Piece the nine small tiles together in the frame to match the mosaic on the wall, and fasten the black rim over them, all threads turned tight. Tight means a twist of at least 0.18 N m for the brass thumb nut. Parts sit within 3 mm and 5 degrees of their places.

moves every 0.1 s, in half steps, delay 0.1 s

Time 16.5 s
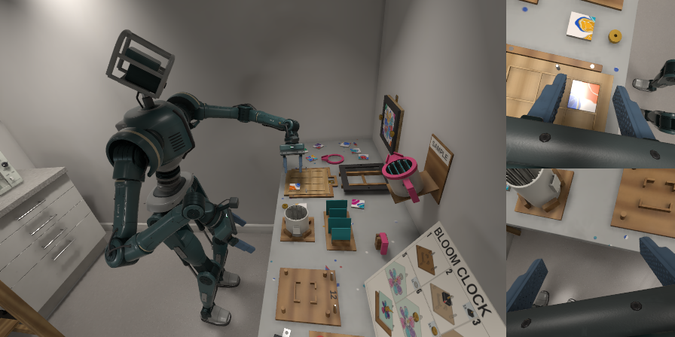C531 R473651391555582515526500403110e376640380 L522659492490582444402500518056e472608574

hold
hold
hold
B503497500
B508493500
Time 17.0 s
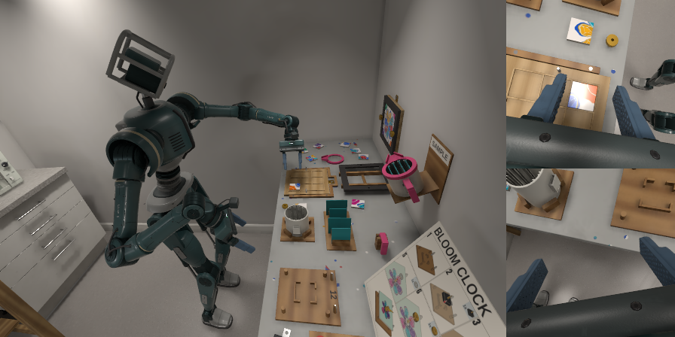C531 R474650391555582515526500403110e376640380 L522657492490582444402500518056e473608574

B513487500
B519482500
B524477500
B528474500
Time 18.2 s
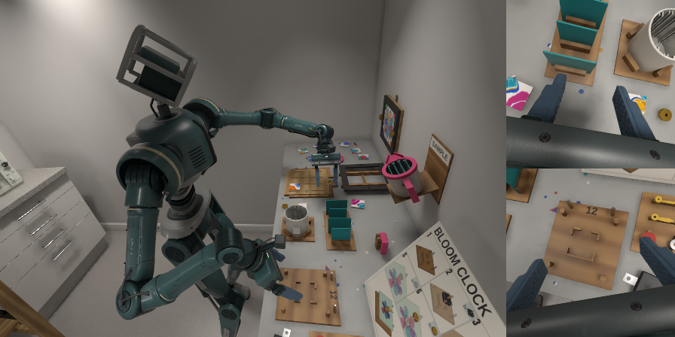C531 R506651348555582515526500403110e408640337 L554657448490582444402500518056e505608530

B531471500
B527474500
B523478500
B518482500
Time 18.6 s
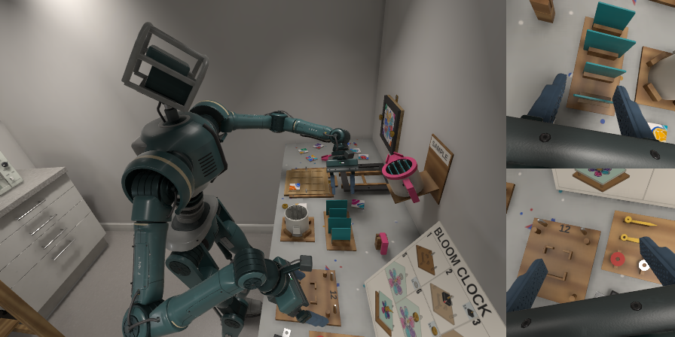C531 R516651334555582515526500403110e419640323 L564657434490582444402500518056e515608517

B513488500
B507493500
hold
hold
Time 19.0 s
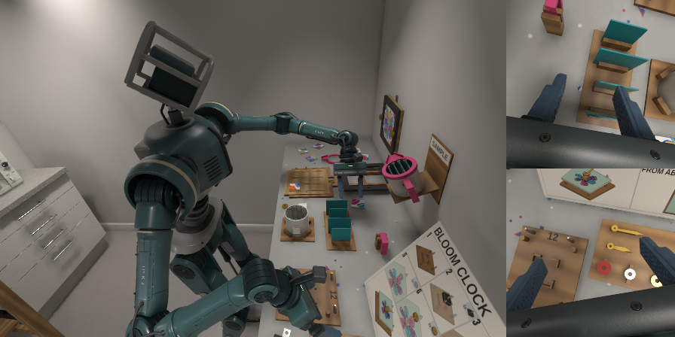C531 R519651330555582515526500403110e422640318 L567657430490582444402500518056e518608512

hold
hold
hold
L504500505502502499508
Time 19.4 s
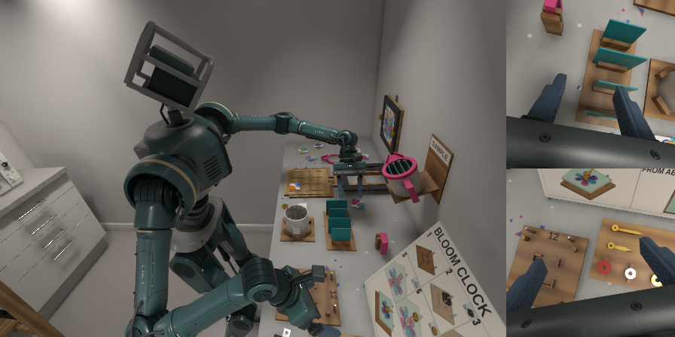C531 R519651330555582515526500403110e421640319 L567657430490582444402500518056e518608513

L508500514504504500500
L521504535513510499500
L535512555520516496500
L544536571523522493500
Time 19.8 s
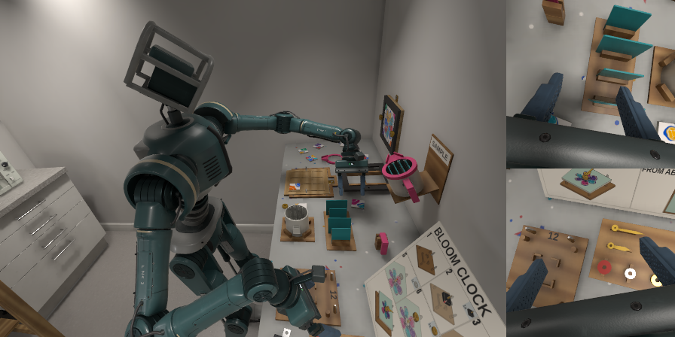C531 R519651330555582515526500403110e421640319 L571658436488586450403500523064e519606511

L545562575525524492500
L536582563521518494500
L524586544515512494500
L513562523507506497500
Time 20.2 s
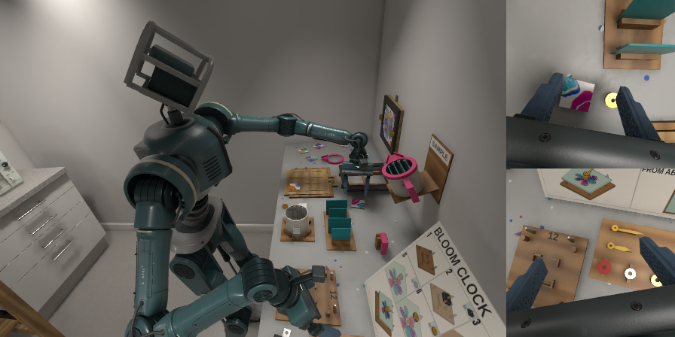C531 R519651330555582515526500403110e421640319 L580674451486593467408500538064e521608501

L506534509
hold
L500504500
hold
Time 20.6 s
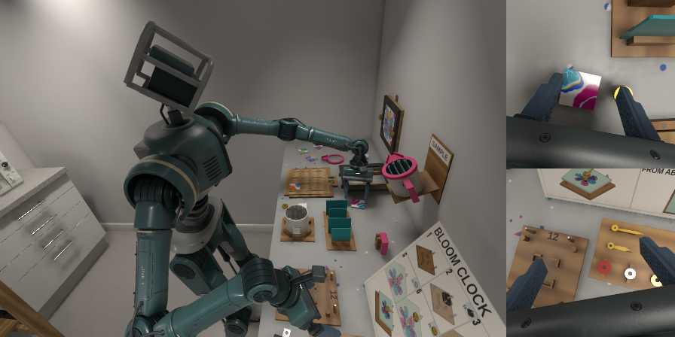C531 R519651330555582515526500403110e421640319 L580679452486594468408499539064e521609498

hold
L504506499501502497500
L508512499
L509518496
L510520498500500500497
L507522497
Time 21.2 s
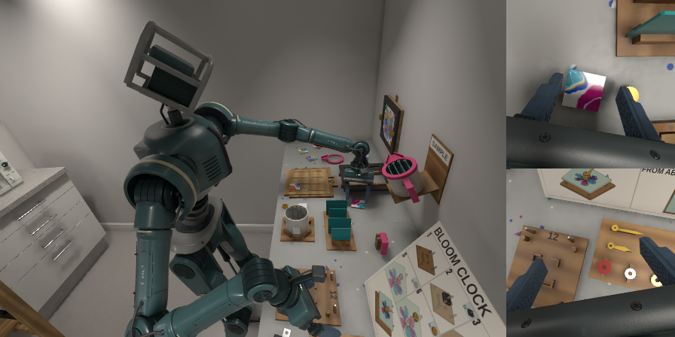C531 R519651330555582515526500403110e421640319 L582682452487594469408500540063e521610492

L504522499500500500496
L500518500
L501512502
hold
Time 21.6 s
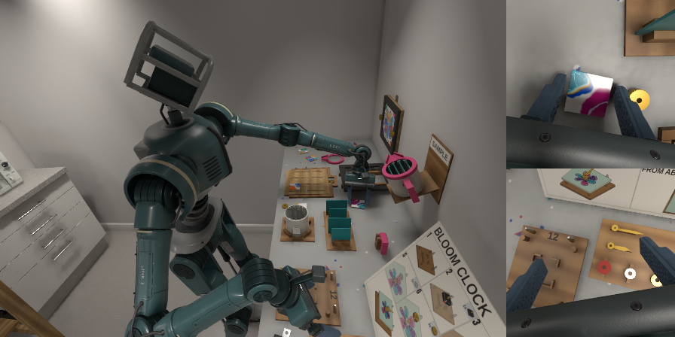C531 R519651330555582515526500403110e421640319 L583686452487594469408500540057e521612487

hold
hold
L498500501500500500489
hold
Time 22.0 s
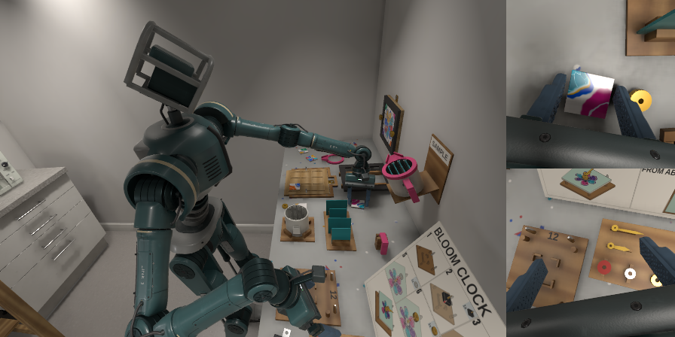C531 R519651330555582515526500403110e421640319 L583686451487594469408500540057e521612487

hold
hold
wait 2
L502470499
L502440499
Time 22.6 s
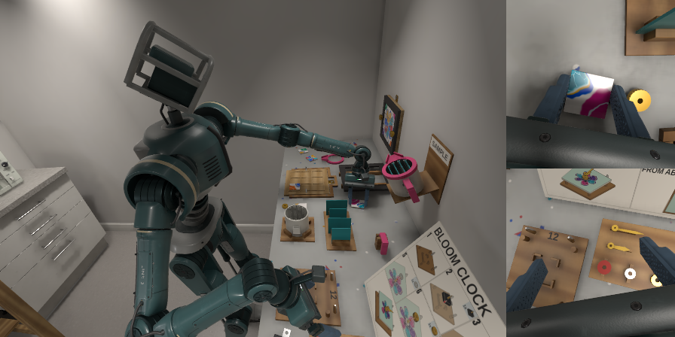C531 R519651330555582515526500403110e421640319 L583686452486594469408500540049e521611490

L501432502500498500500
L497442503500492500500
L495464509500476500500
L489484515500456500500
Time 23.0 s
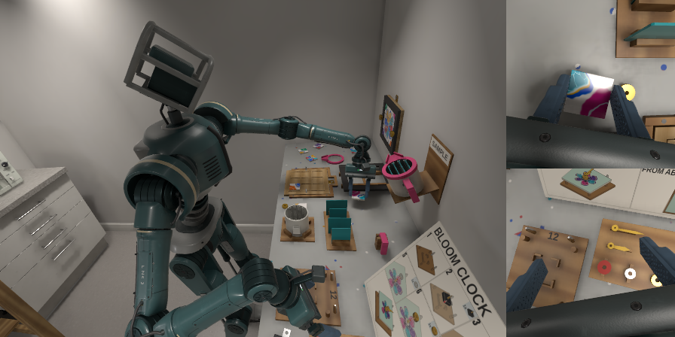C531 R519651330555582515526500403110e421640319 L583672452489594469406500535049e521606502

L482498525498436501500
L480500530498420501500
L477498533498412501500
L476498531498412501500
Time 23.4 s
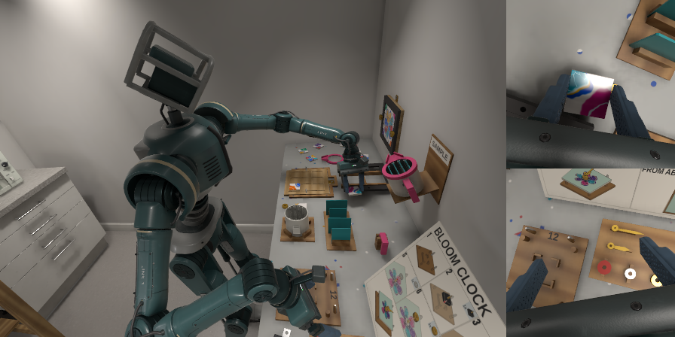C531 R519651330555582515526500403110e421640319 L579672458506594467401501484049e514606521

L475500534498412501500
L476500536499412503500
L474500536499412503500
L474500536500412500500
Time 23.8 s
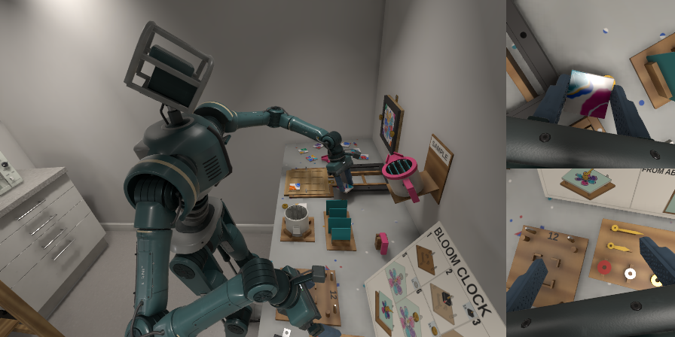C531 R519651330555582515526500403110e421640319 L573671466525594477432500426049e508605532

L474500536500410500500
L473500539501410502500
L471500540501410502500
L469500541500410500500e498504501
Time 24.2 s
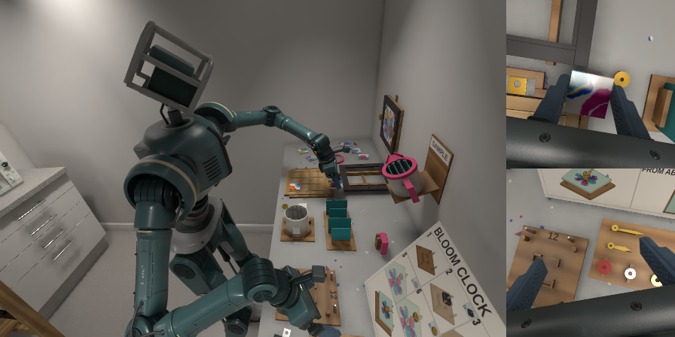C531 R519651330555582515526500403110e421640319 L567671474534594498492500400049e505606535

L468502539500410500500e501504497
L468502539500410500500
L466500538498410501500
L466500538498412501500
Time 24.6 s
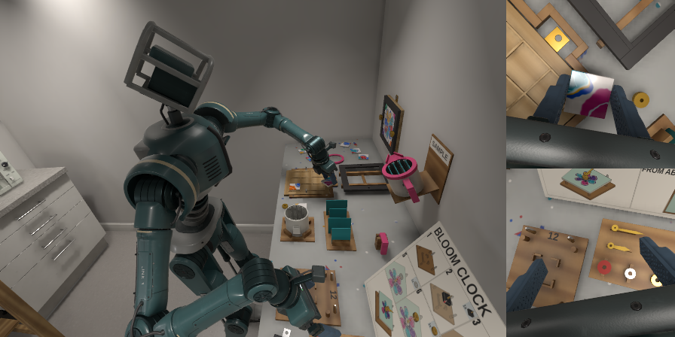C531 R519651330555582515526500403110e421640319 L560672483528594520557500418049e505608534

L465504536500412500500
L467510531500420500500
L475520523500436500500
L483530516500456500500
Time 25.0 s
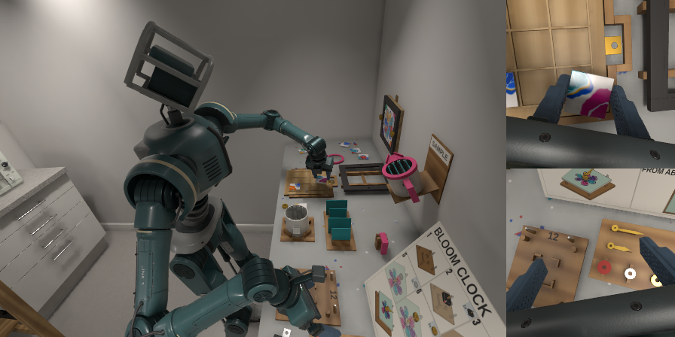C531 R519651330555582515526500403110e421640319 L553673490512594532594500467049e504611534

L490528508500476500500
L497518503
hold
hold
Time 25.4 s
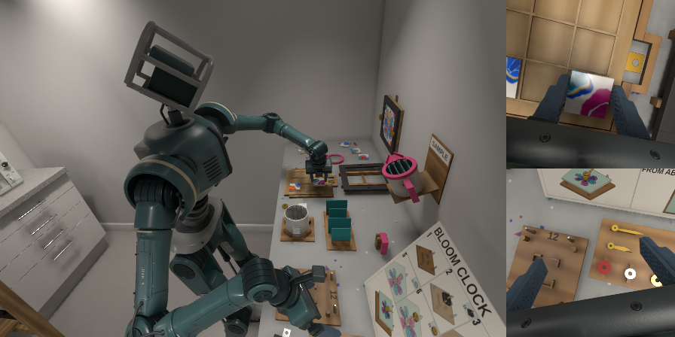C531 R519651330555582515526500403110e421640319 L551678492506594534598500482049e504613533

L500500500500500500500
hold
L500502500
L497510499
L495518498
L495520498
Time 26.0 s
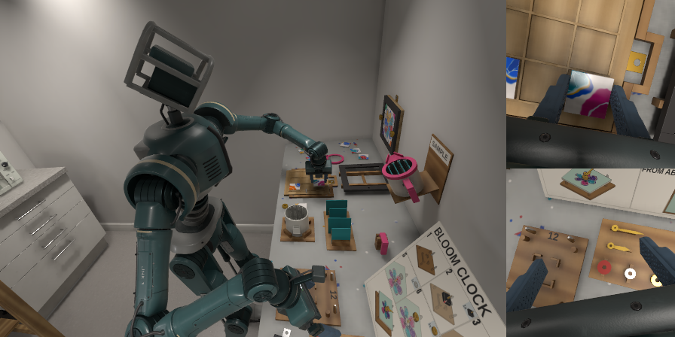C531 R519651330555582515526500403110e421640319 L551679492506594534598500482049e503613533

L497516499500498500500
L497510499
L499508498500500500510
L500504500500500500507
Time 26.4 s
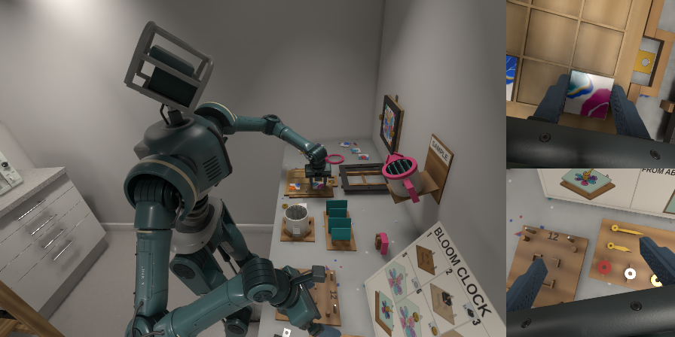C531 R519651330555582515526500403110e421640319 L550682492506594534599500483049e503615532

hold
hold
hold
hold
L500474500
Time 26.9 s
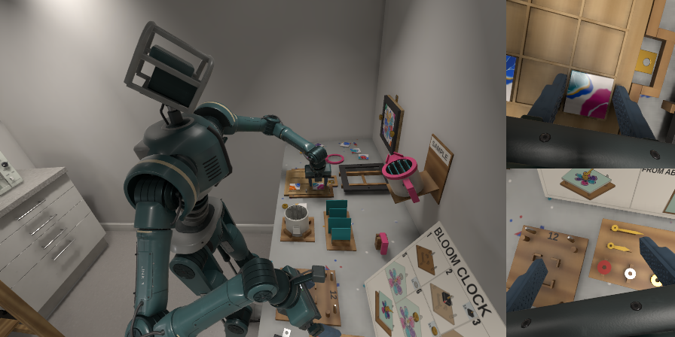C531 R519651330555582515526500403110e421640319 L550683491506594534599500483056e503615532

L500450500500500500508e506474509
L501444502
L500456511
L499474535503496501500
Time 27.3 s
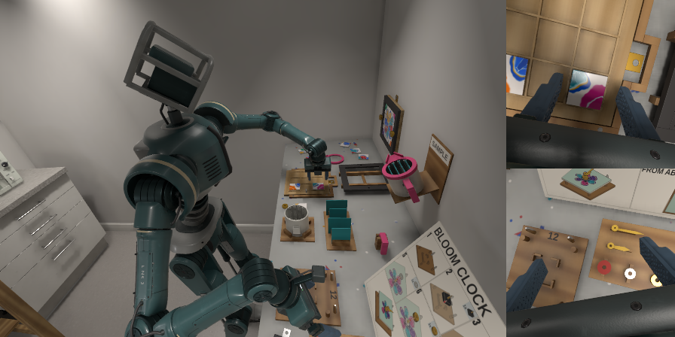C531 R519651330555582515526500403110e421639319 L550673492506594534599500483064e504611534

L498490564506494500500
L497498594508492499500
L496500614508490499500
L496500623510488498500
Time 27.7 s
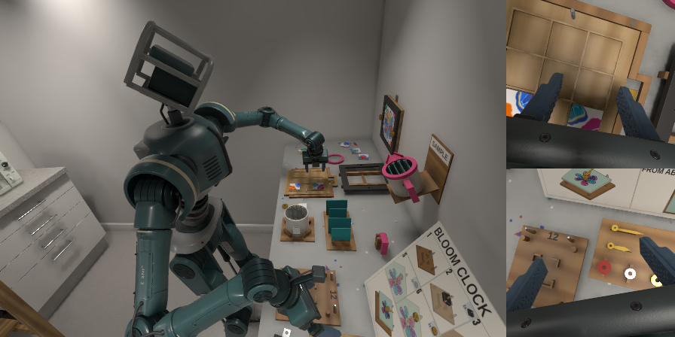C531 R519651330555582515526500403110e421640319 L549671511504592539599500489064e496606543

L496498623511488500500
L496498624511488500500
L497500622511488500500
L496498624511486500500
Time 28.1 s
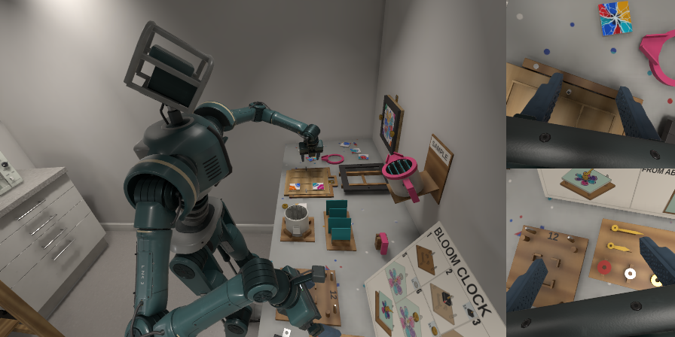C531 R519651330555582515526500403110e421640319 L549671535501589545600500497064e489602550

L496498623508488499500
L496498623509488501500
L497498622511488500500
L498502617511488500500
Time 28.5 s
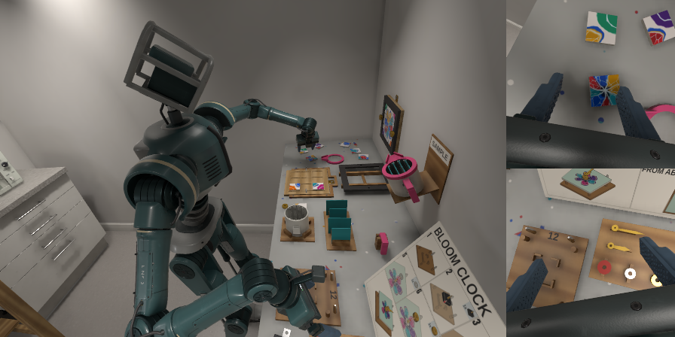C531 R519651330555582515526500403110e421640319 L548671562496586551600501507064e483599554

L495508612509490501500
L496522586507492501500
L498534559506494500500e518510491
L500530528
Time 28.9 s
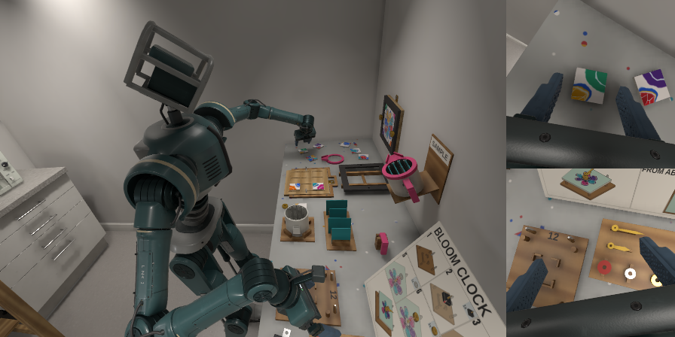C531 R519651330555582515526500403110e421640319 L547675585491582556599501515064e483600554

L502518510
L500510500
hold
hold
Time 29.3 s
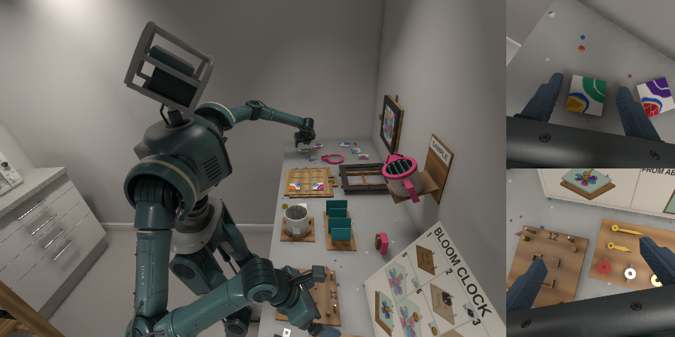C531 R519651330555582515526500403110e421640319 L547678587491582557599500515064e484601553

hold
L500518500
L500534500500498500497
L502536499
L502526499500500500494
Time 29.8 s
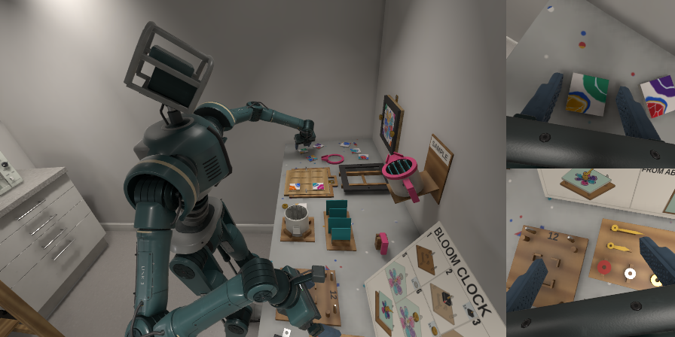C531 R519651330555582515526500403110e421640319 L547682587491582557599500516061e486603551

L500516500500500500500
L500510500
hold
hold
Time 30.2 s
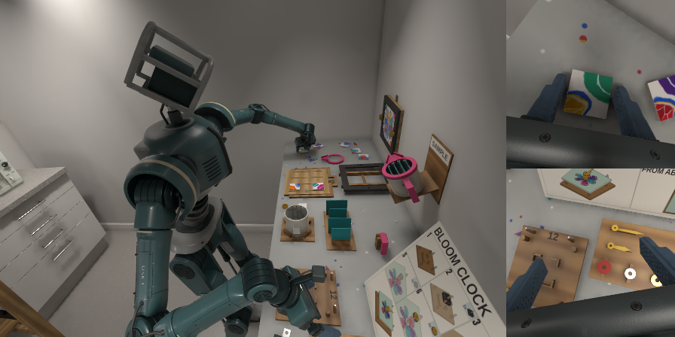C531 R519651330555582515526500403110e421640319 L548686587491582557599500516057e487605550

L499500503500500500490
hold
hold
L500500500
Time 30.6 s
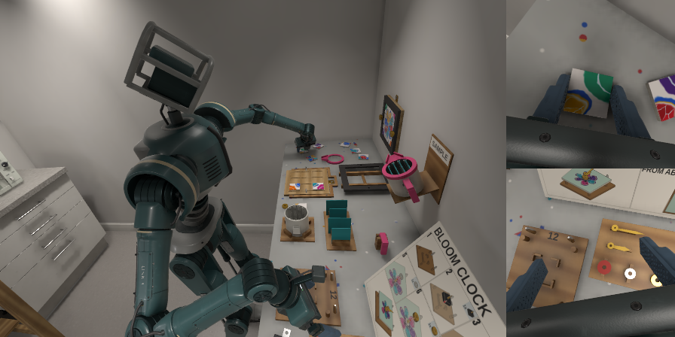C531 R519651330555582515526500403110e421640319 L548686587491582557599500516049e487605550

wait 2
L500468500500500500497
L499438498
L500430496
L502442488500502500500
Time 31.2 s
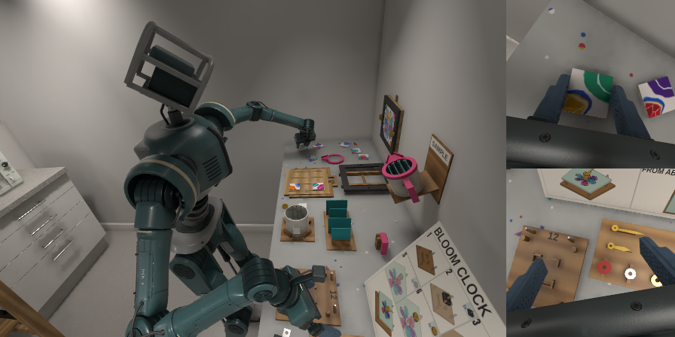C531 R519651330555582515526500403110e421640319 L547675586491582557599500516049e484600554

L505466465500504500500
L507486437500508500500
L512496407500514500500
L513500387500516500500
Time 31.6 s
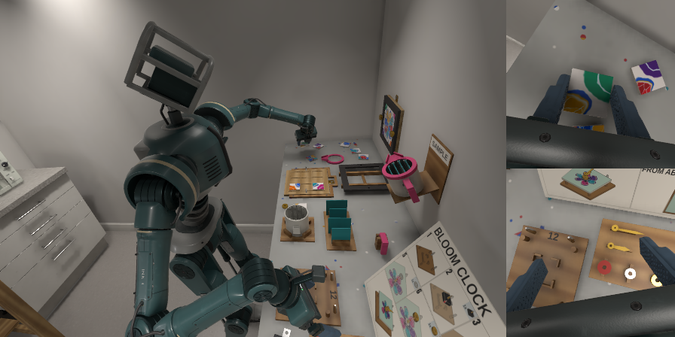C531 R519651330555582515526500403110e421640319 L549671573495582557600500509049e483598554

L513502376500516500500
L513502376501516502500
L514502376501518502500
L514502376500518500500
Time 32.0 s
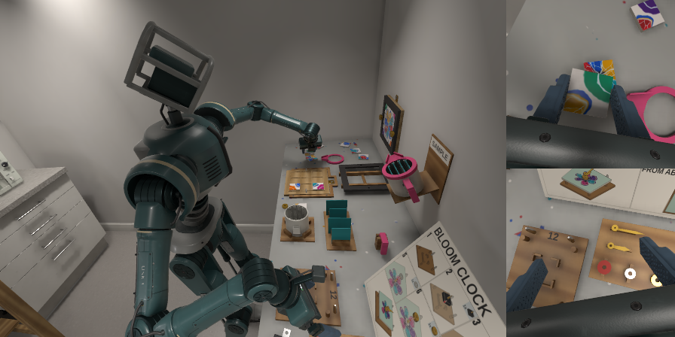C531 R519651330555582515526500403110e421640319 L552671546502582558600500496049e489603550

L512504381500516500500e543518463
L512508385498516501500
L510520412500512500500
L506532439500508500500
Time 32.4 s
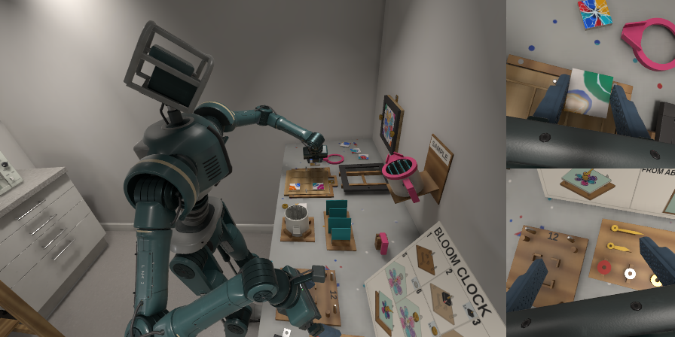C531 R519651330555582515526500403110e421639319 L554672524509582557599500485049e496606543

L503528471
L501518491
L499510498500502500500
hold
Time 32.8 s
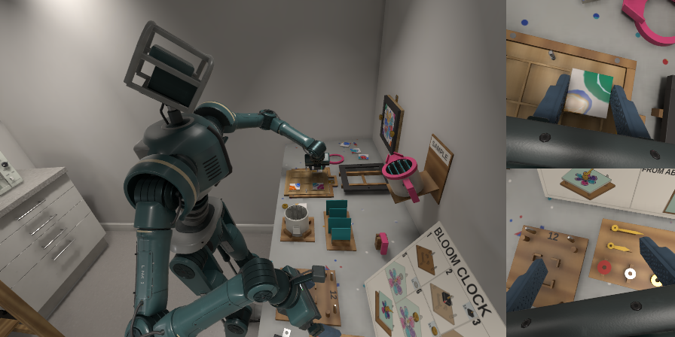C531 R519651330555582515526500403110e421639319 L555677518510581557598500483049e500610538

hold
hold
L500510500
L500522500
L500522500
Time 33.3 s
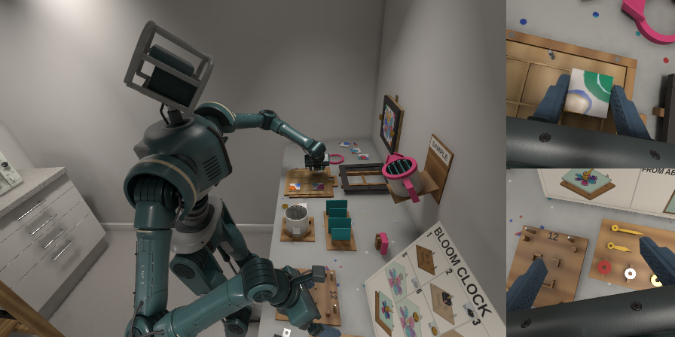C531 R519651330555582515526500403110e421639319 L555679518510582557598500482049e500611538

L500516500
L500510500
L500506500500500500507
L500504500
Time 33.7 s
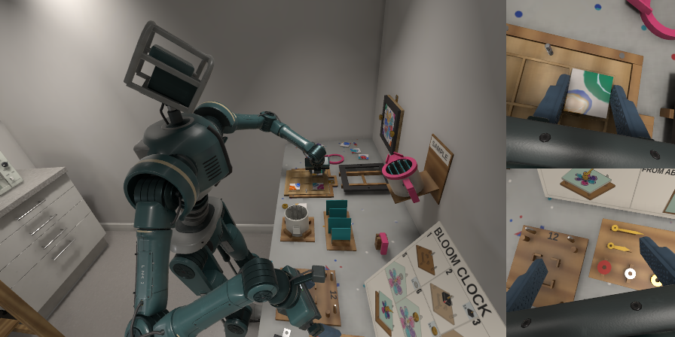C531 R519651330555582515526500403110e421639319 L555682518510582557598500482049e500612537

hold
hold
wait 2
L501474502
L501448502500500500508
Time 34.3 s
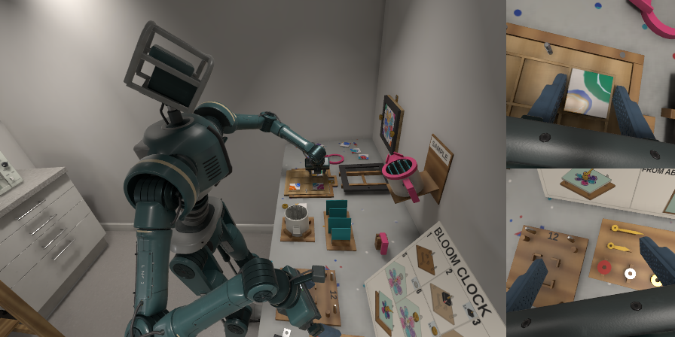C531 R519651330555582515526500403110e421639319 L555683518510582557598500482056e500612537

L501444504
L502454510500502500500
L507474534500508500500
L516490560500516500500
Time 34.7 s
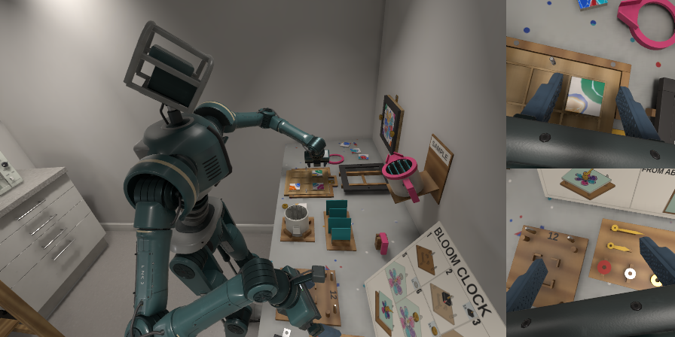C531 R519651330555582515526500403110e421639319 L555672519511582557598500482064e499608540

L522498586500524500500
L526500606500530500500
L529500614500534500500
L529500615500534500500
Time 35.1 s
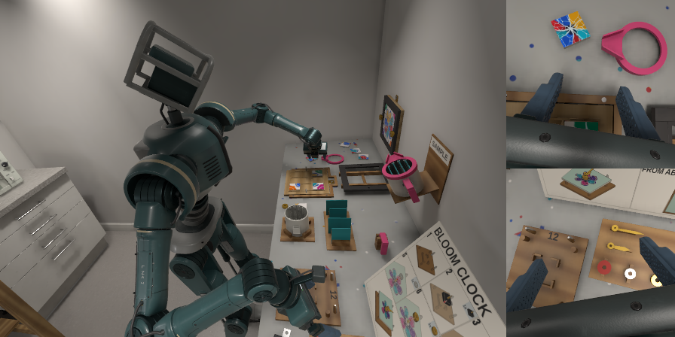C531 R519651330555582515526500403110e421639319 L560671540521582553593500462064e488601551

L529500615500534500500
L529500615499534498500
L529500614499532498500
L529500614500532500500
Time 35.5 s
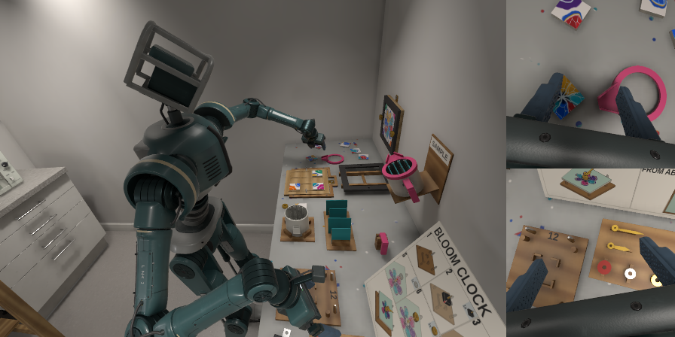C531 R519651330555582515526500403110e421639319 L566671562533582547582500442064e481597555

L528502612500532500500
L525508604500530500500
L520524581500524500500e523514487
L515536554499518498500
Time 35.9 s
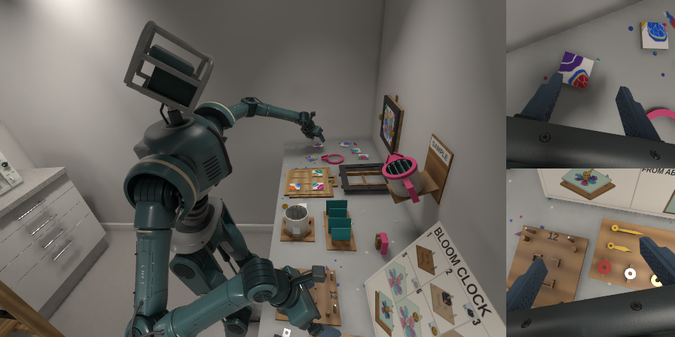C531 R519651330555582515526500403110e421640319 L572672589544582537564500423064e482598555

L510530524
L501522508
L502510499
hold
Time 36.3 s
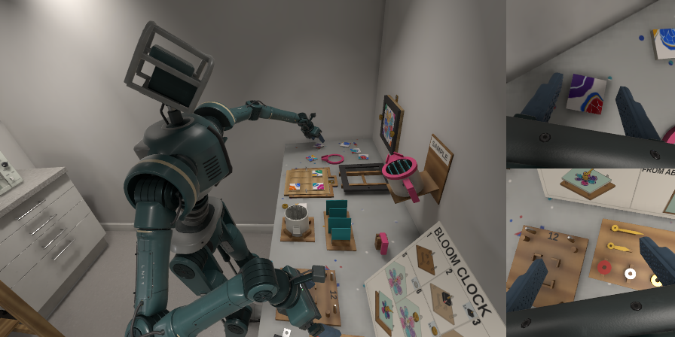C531 R519651330555582515526500403110e421640319 L574678594546582534560499420064e484601553

hold
hold
L500516500501502502500
L500532500501502502497
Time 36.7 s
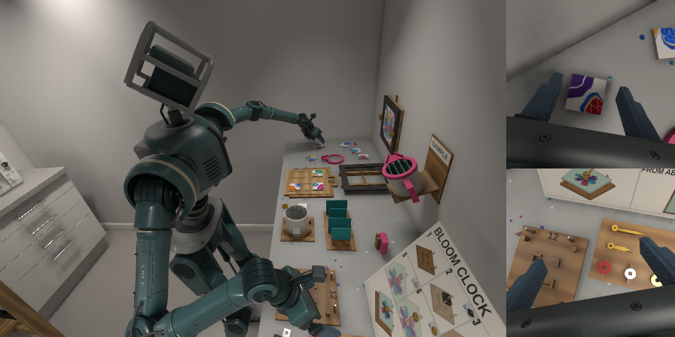C531 R519651330555582515526500403110e421640319 L574678594546582534560500420064e485602552

L501534502
L501526502500500500496
L500516500
L499510498
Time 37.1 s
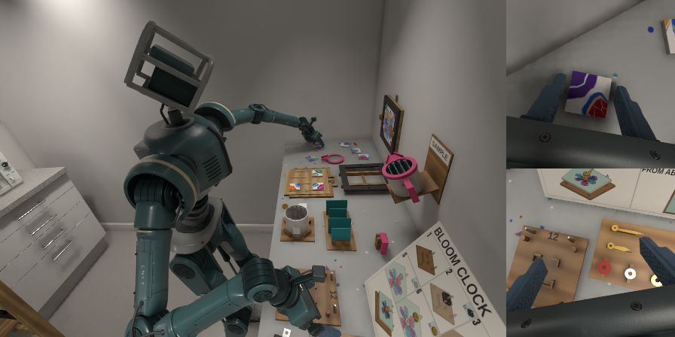C531 R519651330555582515526500403110e421640319 L574685594546582534559500419057e487605550

L500504500
hold
hold
L500500500500500500490
